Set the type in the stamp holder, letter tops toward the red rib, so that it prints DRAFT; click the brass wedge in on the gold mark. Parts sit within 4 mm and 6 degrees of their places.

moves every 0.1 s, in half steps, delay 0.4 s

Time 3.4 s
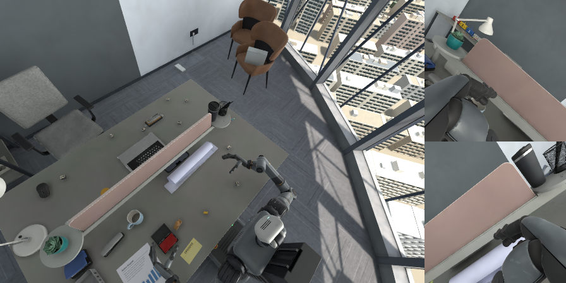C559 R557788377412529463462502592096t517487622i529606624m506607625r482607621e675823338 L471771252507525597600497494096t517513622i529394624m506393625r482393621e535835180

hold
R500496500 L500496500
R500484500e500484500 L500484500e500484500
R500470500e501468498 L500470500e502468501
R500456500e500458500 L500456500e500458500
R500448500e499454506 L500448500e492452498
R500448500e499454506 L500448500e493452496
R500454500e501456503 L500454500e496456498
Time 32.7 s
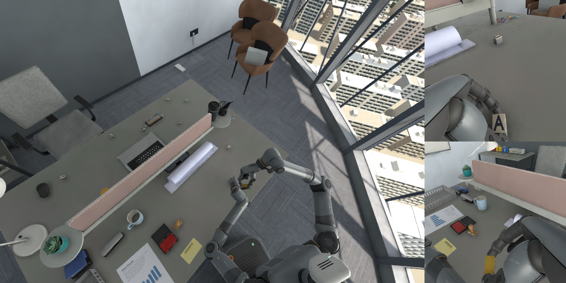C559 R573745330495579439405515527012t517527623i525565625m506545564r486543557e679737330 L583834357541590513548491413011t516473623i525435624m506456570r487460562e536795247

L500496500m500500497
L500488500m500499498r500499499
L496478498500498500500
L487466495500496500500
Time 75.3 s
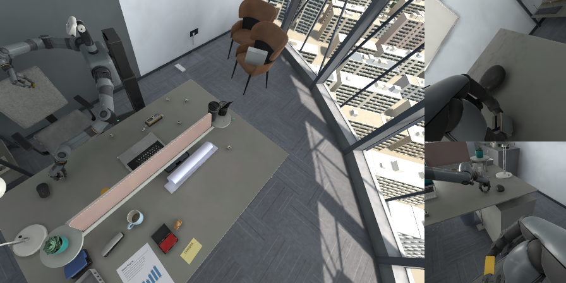C559 R188772507557581515505514401012t517527624i525565625m506545564r486543557e188750606 L270831355508597477571511570011t515473623i525435625m506456569r487459561e344770446

L480476541500536500500r500499499
L481480544500538500500
L480480546502538501500t504486496m500499499r500499499
L480480546503538499500
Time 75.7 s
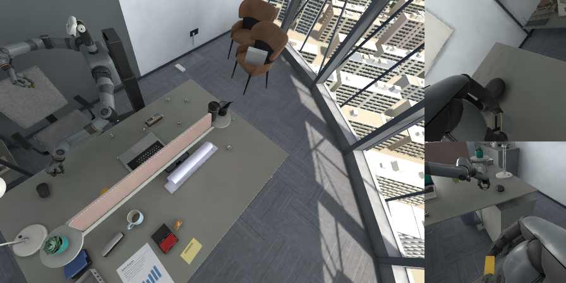C559 R188772507557581515505514401012t517527624i525565625m506545564r486543557e188750606 L268824359505597475580511560011t515473623i525435624m506456566r487459558e348764446

L480480546503538499500
L481482544500538500500
L479482543500538500500
L478484545502538501500e496494498
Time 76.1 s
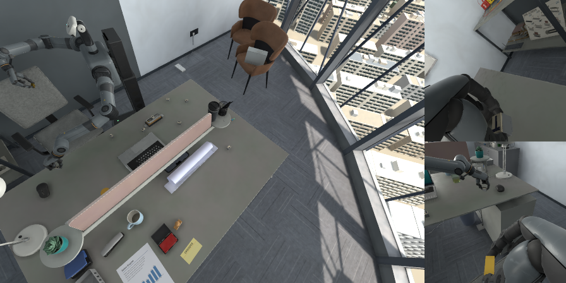C559 R188772507557581515505514401012t517527624i525565625m506545564r486543557e188750606 L264820368499597475592511538011t516473623i525435624m506456564r486458557e352757446

L479484548502538501500e495500497
L480486546500538500500e496510500
L480490546501538498500e490514497
L480488546501538498500
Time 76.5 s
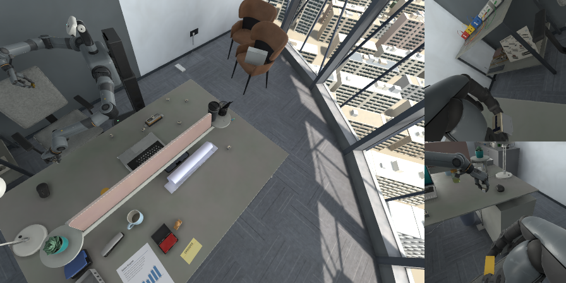C559 R188772507557581515505514401012t517527624i525565625m506545564r486543557e188750606 L259816378491597476599511508012t516473623i525435624m506455564r486457556e353755447

L479490548502538501500
L477490547502538501500
L478492545500538500500
L480494546500538500500
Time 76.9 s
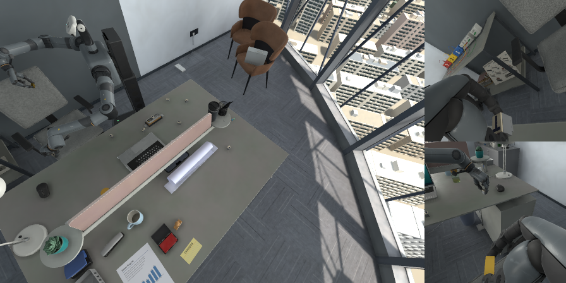C559 R188772507557581515505514401012t517527624i525565625m506545564r486543557e188749606 L255813387486597479598511484012t516473623i525435624m506455564r486457556e352755446

L480496546500536500500
L479496548501536498500
L477496547501538498500
L478498545500538500500
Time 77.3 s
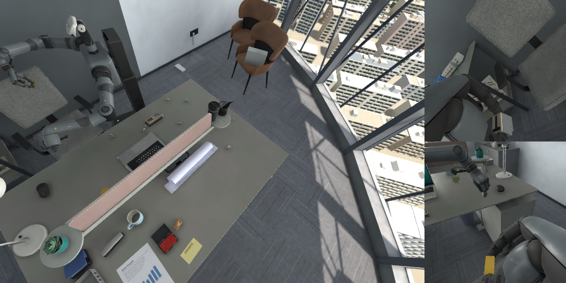C559 R188772507557581515505514401012t517527624i525565625m506545564r486543557e188750606 L249811399480597485588511453012t516473623i525435624m506455564r486457556e349759445

L478500545502536501500
L480500541502534501500e469506494
L483498536500528500500e473502495
L488498526500520500500
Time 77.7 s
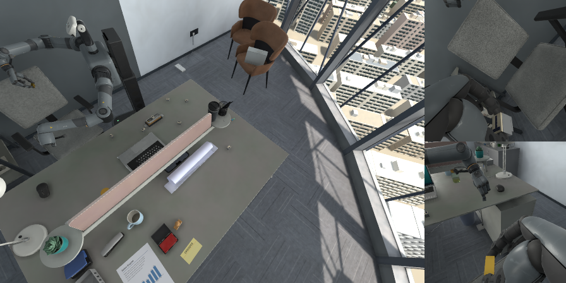C559 R188772507557581515505514401012t517527624i525565625m506545564r486543557e188750606 L244810409477597491571510431012t516473623i525435624m506455564r486457556e343763444

L493500517501512498500
L498500508501506498500
L501500503500502500500
hold
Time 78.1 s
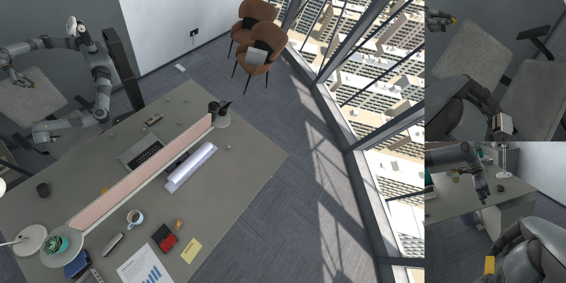C559 R188772507557581515505514401012t517527624i525565625m506545564r486543557e188750606 L240810418475597496553511416012t516473623i525435624m506455564r486457556e337765443

hold
B500500501
B500500506
B500500517
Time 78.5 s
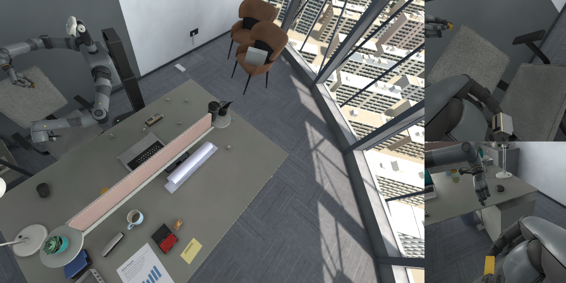C559 R188772507557581515505514401012t517527624i525565625m506545564r486543557e188750606 L239810419476597498550511414012t516473623i525435624m506455564r486457556e335765443

B500500532
R504498497 L504500497 B500500545
R505498496 B500500554
L504500497 B500500562
B500500569
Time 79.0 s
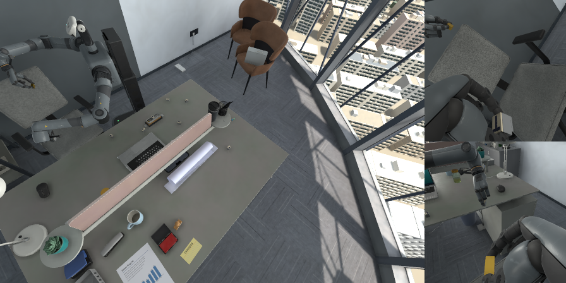C559 R189772506557581516507514401012t517527624i525565625m506545564r486543557e188750604 L242810418476597497551511415012t516473623i525435624m506455564r486457556e337765444

L502498501 B500500574
R503500499 B500500577
B500500579
L502500501 B500500578
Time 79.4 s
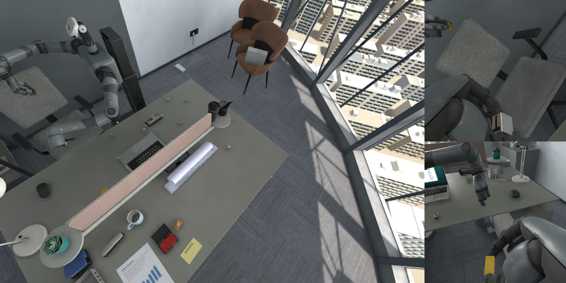C559 R199772490554581523520514403012t517527624i525565625m506545564r486543557e184750584 L262811410476597494562511422012t516473623i525435624m506455564r486457556e357765449

B500500574
Lt504485497 B500500568
R499498502 B500500560
L497498501 B501500551
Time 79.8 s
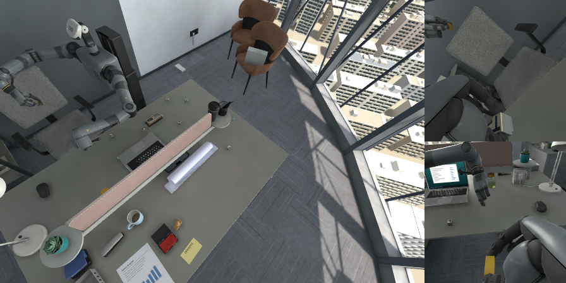C559 R222772465547581536543514411012t517527624i525565625m506545564r486543557e185750556 L304810403478597488579511440012t516473623i525435624m506455564r486457556e383765463

R497498501 B501500541
B500500530
R496500503 L497500501 B500500517
R495500504 L496498500 B498500507
